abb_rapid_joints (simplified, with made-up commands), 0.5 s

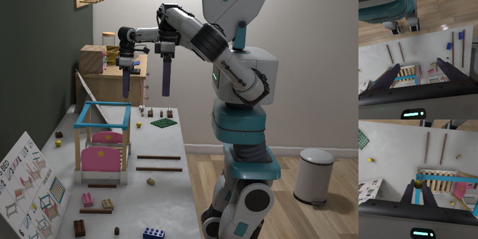R joints 109 34 -100 84 -75 93 -128, 514 -181 296, 0 0 -100, 3 100 0, 26. L joints 134 40 -97 111 129 -98 71, 341 152 418, 0 0 -100, 0 100 0, 128. Torso joints 386. Base. Camera 350 1504 772, -4 -94 -33, -100 3 6
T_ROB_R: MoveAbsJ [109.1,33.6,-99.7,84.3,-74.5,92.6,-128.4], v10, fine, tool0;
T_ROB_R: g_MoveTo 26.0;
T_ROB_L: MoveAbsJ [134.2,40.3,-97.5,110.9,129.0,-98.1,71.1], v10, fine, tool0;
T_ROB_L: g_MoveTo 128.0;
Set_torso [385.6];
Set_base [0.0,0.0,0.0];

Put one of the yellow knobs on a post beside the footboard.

T_ROB_R: MoveAbsJ [108.2,35.3,-99.9,88.1,-75.0,91.3,-126.8], v40, fine, tool0;
T_ROB_R: g_MoveTo 0.0;
